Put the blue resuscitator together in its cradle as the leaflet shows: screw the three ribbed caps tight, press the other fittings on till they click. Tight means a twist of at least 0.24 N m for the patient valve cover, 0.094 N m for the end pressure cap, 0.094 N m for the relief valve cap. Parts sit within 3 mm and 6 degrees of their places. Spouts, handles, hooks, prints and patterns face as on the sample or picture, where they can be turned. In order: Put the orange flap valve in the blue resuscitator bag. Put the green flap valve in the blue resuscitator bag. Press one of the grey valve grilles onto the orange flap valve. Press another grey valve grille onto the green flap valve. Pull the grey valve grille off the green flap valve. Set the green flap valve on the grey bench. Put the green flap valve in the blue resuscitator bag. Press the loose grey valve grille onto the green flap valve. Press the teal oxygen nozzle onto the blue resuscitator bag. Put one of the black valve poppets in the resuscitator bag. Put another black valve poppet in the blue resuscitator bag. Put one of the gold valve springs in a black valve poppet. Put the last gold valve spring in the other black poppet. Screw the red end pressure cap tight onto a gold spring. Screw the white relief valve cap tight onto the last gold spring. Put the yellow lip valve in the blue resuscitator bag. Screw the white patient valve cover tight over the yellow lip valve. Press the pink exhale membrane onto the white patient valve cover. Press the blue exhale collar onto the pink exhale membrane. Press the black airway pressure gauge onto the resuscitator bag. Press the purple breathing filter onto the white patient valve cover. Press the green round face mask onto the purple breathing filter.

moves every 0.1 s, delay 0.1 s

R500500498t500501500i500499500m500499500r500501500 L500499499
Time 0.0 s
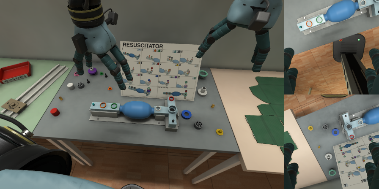C551 R553551321500600500409500542112t519434631i519566631m481566631r481434631e585510252 L473561316500600500591500458112t519566631i519434631m481434631r481566631e404505283

R502501497500498500500t500512500i500488500m500488500r500512500
R504503495500495500500
R509507490500490500500t500511499i500489499m500489499r500511499 L501500498
R514512484500485500500t500511499i500490499m500490499r500510499
R521518477500480500500t500512500i500489500m500489500r500511500
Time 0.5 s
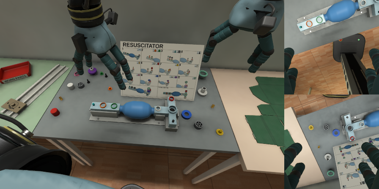C551 R555552319500600500406500535089t519448631i519553631m481553631r481447631e587511251 L473562316500600500591500458112t519566631i519434631m481434631r481566631e404505283

R526523472500478500500t500513500i500488500m500488500r500512500
R528526470500478500500t500513500i500488500m500488500r500512500
R528528469500478500500t500511500i500488500m500488500r500512500
R527529470499477500500t500505500i500490500m500490500r500510500
R526530471499477500500t500503500i500495500m500495500r500505500
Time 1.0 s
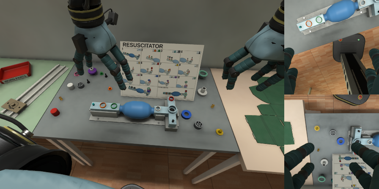C551 R565563308500600501400500504053t519467631i519536631m481536631r481464631e601515242 L473562316500600500591500458112t519566631i519434631m481434631r481566631e404505283

R523529475499478500500i500499500m500499500r500501500
R518527480500478500500t500508499i500490498m500490498r500510498
R512522486500481500500t500501500i500498500m500498500r500502500
R506517492500486500500t500506499i500489498m500489498r500511498
R502510496499492500500t500497501i500503501m500503501r500497501
